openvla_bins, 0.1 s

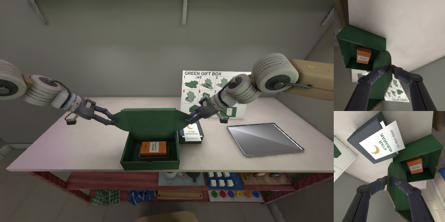R 94 36 497, -53 42 73, -47 57 -67, 0, tips 0 -6 145, 0 8 146. L -234 40 492, 53 41 74, -49 -57 66, 0, tips 0 7 145, 0 -7 146. Base. Head -6 40. Camera 1323, 0 -76 -64

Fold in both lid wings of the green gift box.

128 129 127 127 135 132 0 128 128 128 128 128 128 129 129 127 127 122 123 0 128 128 128 128 128 128 128 128 128 128 128
